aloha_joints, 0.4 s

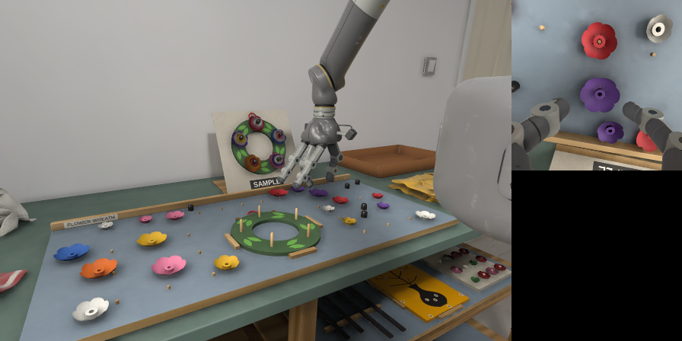R joints 35 60 11 76 -27 53 -123, 642 -306 74, 0 0 -100, 0 100 0, 63, tips 0 -45 175, 30 125 157, 0 42 178, -30 125 157. Torso joints 812. Base. Camera 79 352 327, 77 -58 -27, -60 -80 0
[0.606, 1.041, 0.193, 1.331, -0.478, 0.919, -2.155, 0.42, 0.000, -0.045, 0.175, 0.030, 0.125, 0.157, 0.000, 0.042, 0.178, -0.030, 0.125, 0.157, 0.812, 0.000, 0.000, 0.000]

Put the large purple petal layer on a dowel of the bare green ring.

[0.604, 1.053, 0.193, 1.332, -0.476, 0.906, -2.149, 0.42, 0.000, -0.045, 0.176, 0.030, 0.125, 0.157, 0.000, 0.042, 0.178, -0.030, 0.125, 0.157, 0.812, 0.000, 0.000, 0.000]
